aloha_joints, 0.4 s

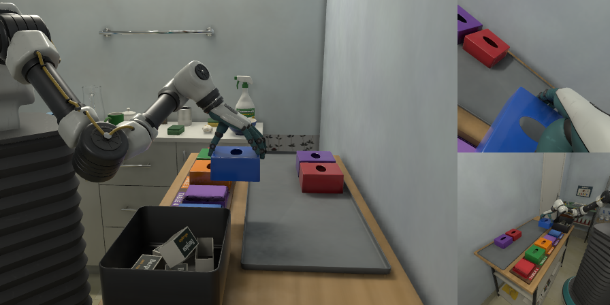R joints 2 48 119 17 -95 64, 415 -463 175, 1 0 -100, 65 -76 1, 96, tips 14 -20 119, 21 113 121, 4 112 123, -12 112 119, -28 103 103. Torso joints 399. Base. Camera -358 -1208 486, 68 68 -28, 71 -71 -1
[0.032, 0.840, 2.079, 0.294, -1.663, 1.113, 1.00, 0.014, -0.020, 0.119, 0.021, 0.113, 0.121, 0.004, 0.112, 0.123, -0.012, 0.112, 0.119, -0.028, 0.103, 0.103, 0.399, 0.000, 0.000, 0.000]

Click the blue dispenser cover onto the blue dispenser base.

[0.054, 0.818, 2.054, 0.283, -1.662, 1.086, 1.00, 0.011, 0.004, 0.124, 0.020, 0.091, 0.127, 0.005, 0.099, 0.125, -0.012, 0.107, 0.120, -0.028, 0.103, 0.103, 0.399, -0.089, 0.028, -0.001]
